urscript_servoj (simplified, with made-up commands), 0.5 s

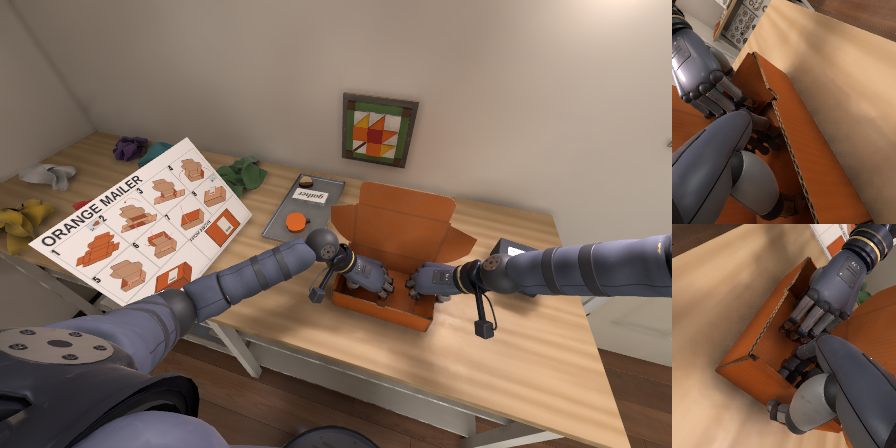R joints 98 19 -145 92 -10 7 80, 510 -59 42, 23 -4 -97, -5 100 -5, 24, tips 15 26 123, 20 65 124, 4 67 124, -12 65 122, -28 67 109. L joints 26 31 -45 97 62 -60 -55, 486 82 18, 23 -1 -97, -6 100 -3, 62, tips 14 -7 124, 20 -83 125, 4 -84 125, -12 -85 122, -28 -87 109. Torso joints 772. Base. Camera 120 29 663, 64 25 -73, 37 -93 0
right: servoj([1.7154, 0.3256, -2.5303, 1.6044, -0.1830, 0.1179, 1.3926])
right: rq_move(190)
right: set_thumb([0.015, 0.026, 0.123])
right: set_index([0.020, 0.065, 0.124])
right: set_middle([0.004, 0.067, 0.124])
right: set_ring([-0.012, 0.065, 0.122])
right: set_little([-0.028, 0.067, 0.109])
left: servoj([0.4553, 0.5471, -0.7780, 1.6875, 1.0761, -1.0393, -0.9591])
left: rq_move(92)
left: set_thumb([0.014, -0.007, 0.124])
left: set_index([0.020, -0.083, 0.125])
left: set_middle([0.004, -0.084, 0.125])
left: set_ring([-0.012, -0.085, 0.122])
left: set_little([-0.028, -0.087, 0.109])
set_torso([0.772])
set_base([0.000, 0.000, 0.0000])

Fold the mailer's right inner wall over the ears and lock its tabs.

right: servoj([1.6065, 0.4321, -2.4264, 1.5955, -0.2566, 0.0781, 1.2847])
right: rq_move(247)
right: set_thumb([0.018, 0.046, 0.119])
right: set_index([0.020, 0.056, 0.122])
right: set_middle([0.004, 0.063, 0.124])
right: set_ring([-0.012, 0.063, 0.122])
right: set_little([-0.028, 0.064, 0.109])
left: servoj([0.4533, 0.5377, -0.7855, 1.6467, 1.0839, -1.0298, -0.9880])
left: rq_move(100)
left: set_thumb([0.016, -0.010, 0.124])
left: set_index([0.021, -0.083, 0.125])
left: set_little([-0.028, -0.086, 0.109])
set_torso([0.771])
set_base([0.000, 0.000, 0.0002])
